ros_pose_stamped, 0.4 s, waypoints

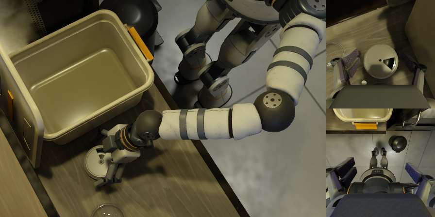R 280 -24 1154, 0 0 -100, 0 -100 0, 120. L 617 236 825, 58 -12 -81, -31 -95 -8, 107. Camera 670 484 1994, -22 -23 -95, -85 52 7
right_pose: {position: {x: 0.2804, y: -0.0242, z: 1.1542}, orientation: {x: -1.000, y: 0.000, z: 0.000, w: 0.000}}
right_gripper: {position: 0.1200}
left_pose: {position: {x: 0.6172, y: 0.2357, z: 0.8246}, orientation: {x: 0.937, y: -0.162, z: 0.309, w: 0.011}}
left_gripper: {position: 0.1067}

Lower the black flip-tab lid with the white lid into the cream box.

right_pose: {position: {x: 0.2803, y: -0.0242, z: 1.1542}, orientation: {x: -1.000, y: 0.000, z: 0.000, w: 0.000}}
left_pose: {position: {x: 0.6189, y: 0.2344, z: 0.8143}, orientation: {x: 0.952, y: -0.159, z: 0.262, w: 0.010}}
